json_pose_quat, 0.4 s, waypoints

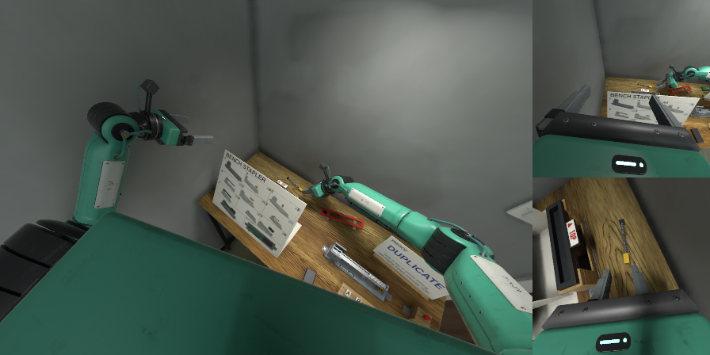R 672 -5 62, 21 58 -79, 84 -52 -17, 37. L 492 376 474, 77 -29 -57, -41 -91 -9, 110. Base. Camera 126 26 837, 57 19 -80, 32 -95 0
{"right": {"position": [0.672, -0.005, 0.062], "rotation": [0.223, -0.838, -0.436, -0.240], "gripper": 0.037}, "left": {"position": [0.492, 0.376, 0.474], "rotation": [0.061, 0.861, -0.206, 0.462], "gripper": 0.110}, "base": [0.000, 0.000, 0.000]}

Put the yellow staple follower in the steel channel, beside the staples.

{"right": {"position": [0.695, 0.018, 0.055], "rotation": [0.217, -0.840, -0.426, -0.255]}}
